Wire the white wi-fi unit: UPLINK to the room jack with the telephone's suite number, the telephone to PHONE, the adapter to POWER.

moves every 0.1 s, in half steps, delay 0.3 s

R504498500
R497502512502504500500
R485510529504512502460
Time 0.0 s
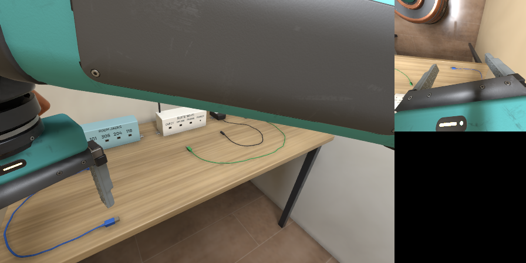C530 R460553281500600500435500424110

R467522558510524504460
R448534585514536503460
R437542603518544503460
R429546614520550505462
R430548618522552505500
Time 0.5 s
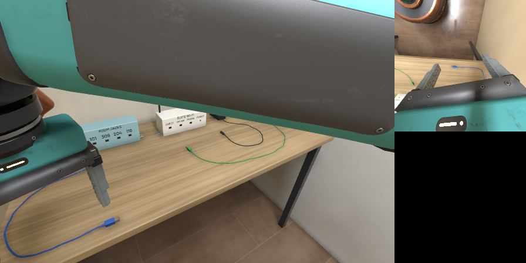C530 R458554284499600502431501428089

R428548622522552505500
R428548622522552505500
R428548622522550505500
R430548620522550505500
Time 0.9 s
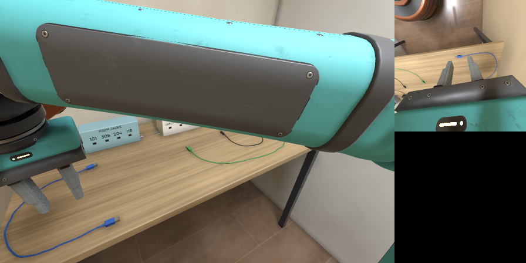C530 R446562301499599512415505448032

R430550620522550503500
R430550618522552503500
R430552618522552503500
R432554615520552503500
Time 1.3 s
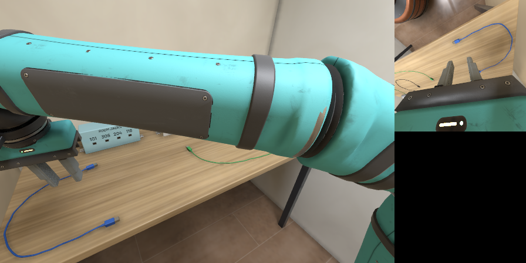C530 R434570320501597523403507475032

R434556615520552503500
R435558613518552503500
R435560611516552503500
R437564609514552501500
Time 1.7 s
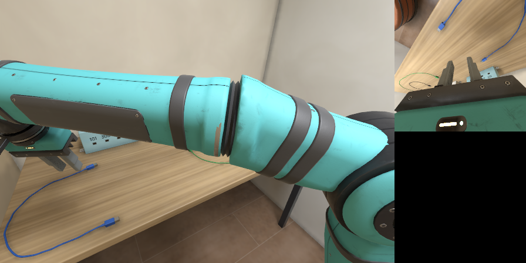C530 R422578338508594533400507505032

R437568607514550501500
R439574605512550499500
R441578601510550500500
R443580597506550500500
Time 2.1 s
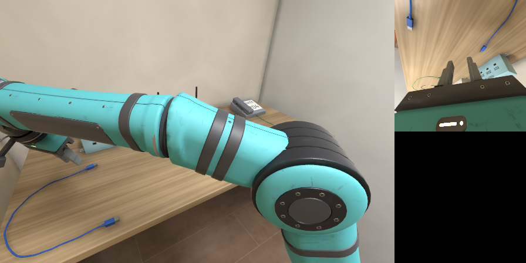C530 R410588356517591537406504534032

R446582589504548500500
R456572574502542500500
R467556558502532500500
R482536537502520500500
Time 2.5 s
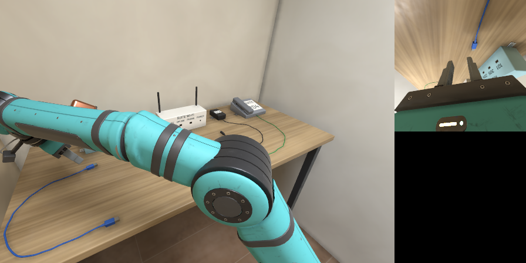C530 R400601372527589536419501559032

R493516518
hold
hold
hold
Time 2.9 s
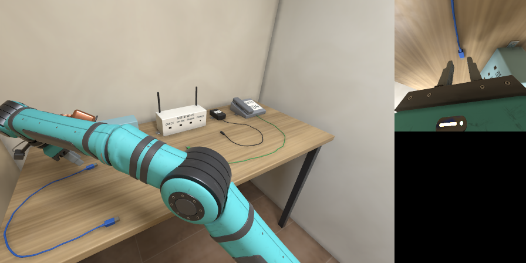C530 R393611383534589531433501574032

hold
hold
R504494502
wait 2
R504496500
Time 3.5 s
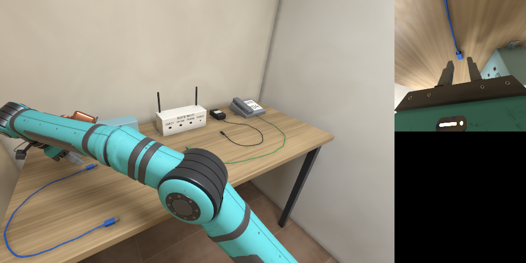C530 R392612383535589531434500575032

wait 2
R510512504500504502500
R518530509
R525542513500506502500
R525544513
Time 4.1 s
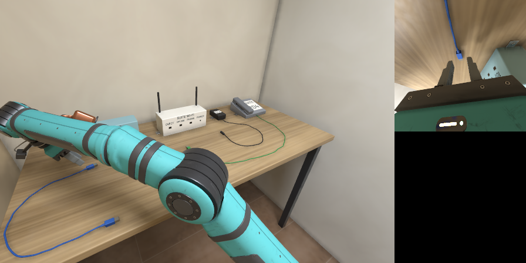C530 R393612383535589531434500575032

R521538511500504500500
R516532509
R512520505
hold
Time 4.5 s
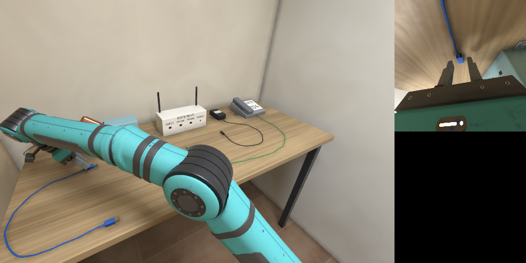C530 R396619385535589530436500577032

hold
hold
hold
R502498502500500500468
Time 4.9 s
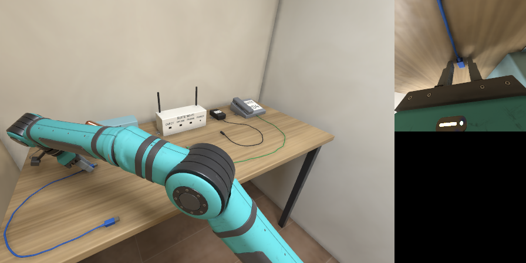C530 R397622386535589530436500577032

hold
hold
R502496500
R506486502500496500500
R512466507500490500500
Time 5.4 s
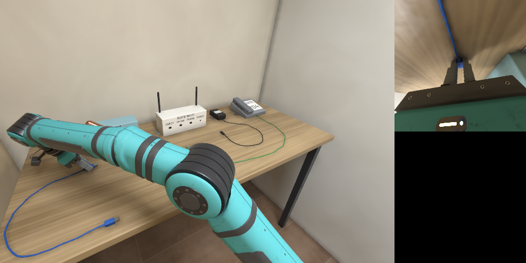C530 R397622386536589530436500577014

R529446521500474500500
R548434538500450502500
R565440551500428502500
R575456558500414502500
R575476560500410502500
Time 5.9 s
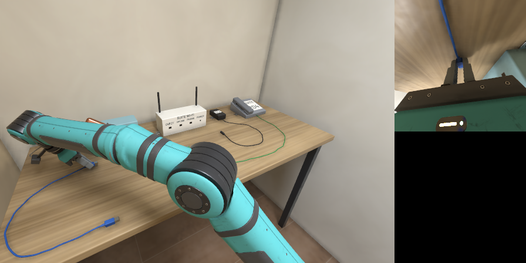C530 R398619387534589531433500574014

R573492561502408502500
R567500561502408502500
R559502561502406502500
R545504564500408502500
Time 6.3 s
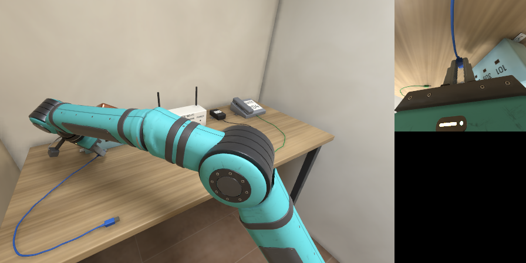C530 R408611396518589542408500540014

R527504569500412502500
R511504564500422502500
R497502554502438502500
R492502536502458502500
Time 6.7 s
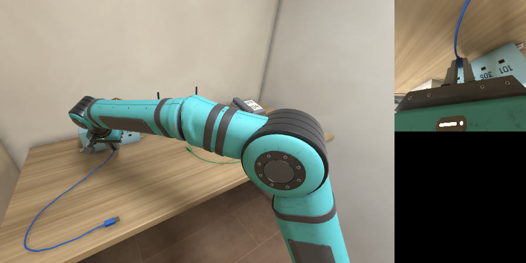C530 R418612406495589545401500490014

R493500520
hold
hold
hold
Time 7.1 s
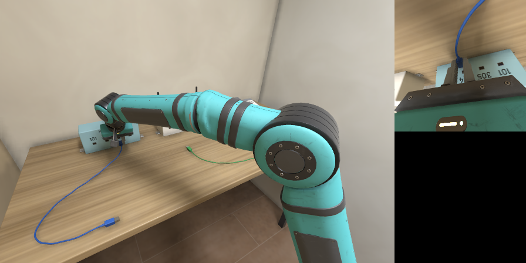C530 R418613416479589541411500454014

hold
R502498502
R500498504
R498498506
R498496508
R498496510
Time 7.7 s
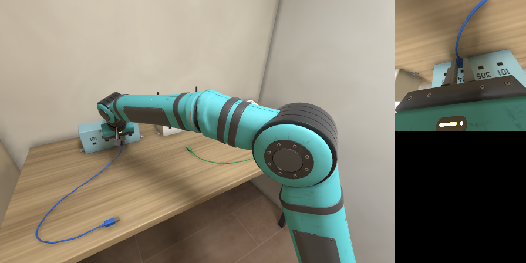C530 R417613417477589540413500450014

R498494510
R496496510
R496496510
R495496512
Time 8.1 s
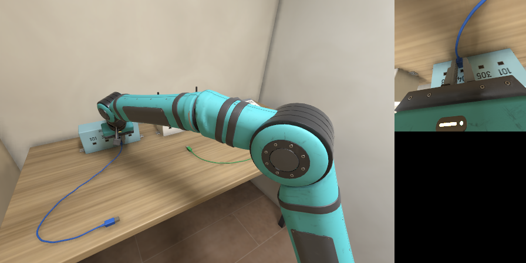C530 R417613418477589540413500450014

R495496512
R495498512
R495498512
R495498514
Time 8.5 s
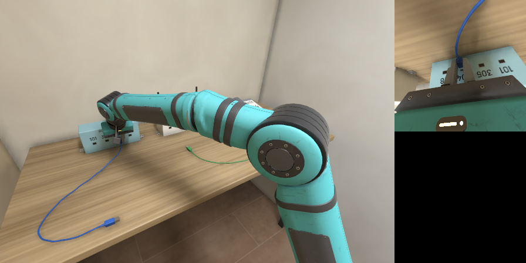C530 R416613420477589540413500450014

R493498516
R493498516
R493498516
R493498516
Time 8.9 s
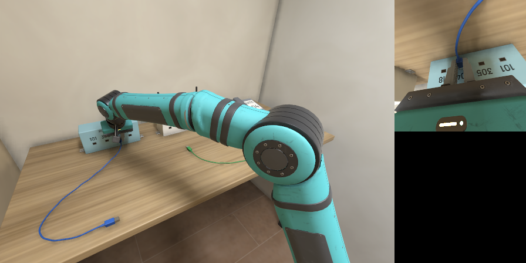C530 R415613422477589540413500450014

hold
hold
hold
R500498502
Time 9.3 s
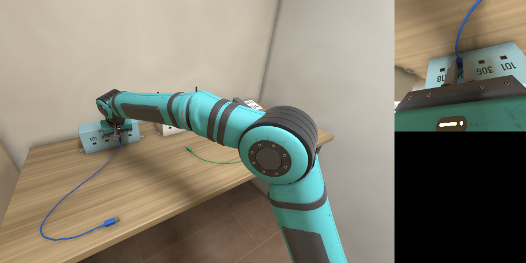C530 R414613423477589539413500450014

R504498498
R504498496
hold
hold
R504498498
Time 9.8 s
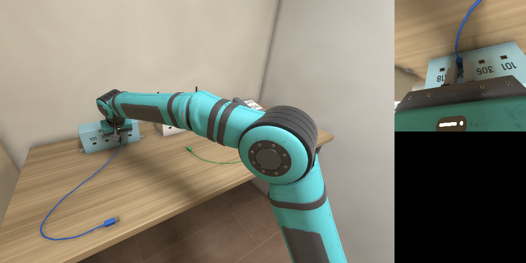C530 R414613423477589539413500450014

hold
hold
R504498498500500500518
hold
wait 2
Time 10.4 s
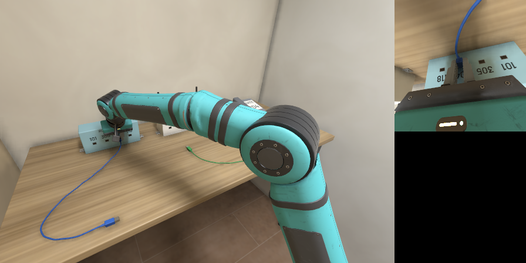C530 R414613423476588540413499450014

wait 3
R509482486500504500500
R516468467500508500500
R527450435500518500500
R534444408500530500500
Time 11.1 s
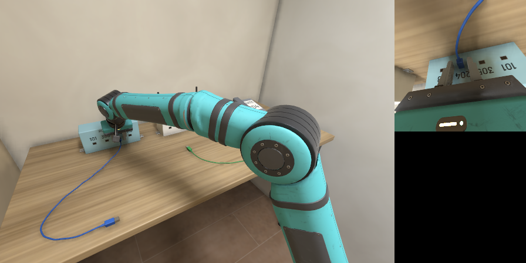C530 R414613423476589540413500450032

R534452384500544498500
R532466368500556498500
R527480361500564498500
R525488359500570500500
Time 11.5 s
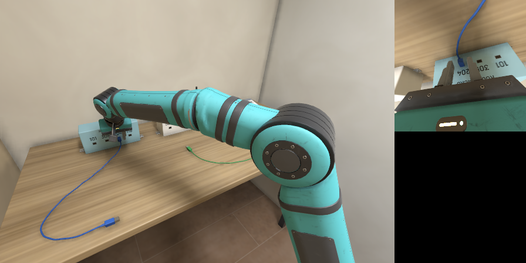C530 R417607415480589542410499457032

R525490357500570500500
R525494355498572500500
R527496353498572498500
R525498353498572498500
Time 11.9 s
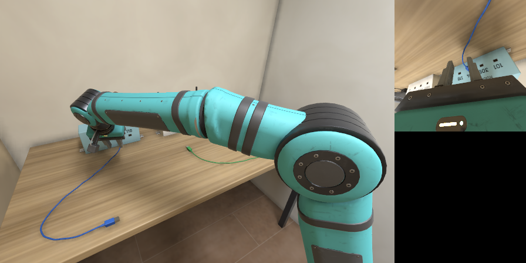C530 R423603394494589546401500488032

R525502353498572498500
R525506353498572498500
R525514353498572498500
R525522353498574498500
